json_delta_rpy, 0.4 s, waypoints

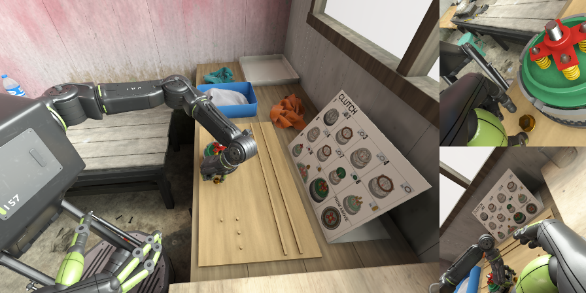R 427 -48 1134, -19 97 -11, 96 16 -24, 96, tips 15 -12 123, 21 106 124, 4 106 125, -13 107 122, -28 104 102. L 445 316 841, 1 1 -100, 100 -8 1, 18, tips 15 -24 124, 15 -70 125, 6 -44 74, -10 -40 66, -21 -39 60. Base. Camera 648 -151 1477, -26 68 -69, 95 32 -4

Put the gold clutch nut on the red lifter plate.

{"left": {"position": {"x": -0.7, "y": 5.0, "z": -15.5}, "rotation": {"roll": -0.1, "pitch": 0.0, "yaw": -0.7}, "grip": 0.19, "thumb": {"thumb_x": 0.2, "thumb_y": 0.1, "thumb_z": 0.0}, "index": {"index_x": -0.2, "index_y": 0.2, "index_z": 0.0}, "middle": {"middle_x": 0.1, "middle_y": -0.6, "middle_z": 0.0}, "ring": {"ring_x": -0.1, "ring_y": -0.8, "ring_z": -0.6}, "little": {"little_x": -0.2, "little_y": 0.0, "little_z": -0.5}}, "base": {"forward": 0.0, "left": -0.1, "turn_left": 0.0}}
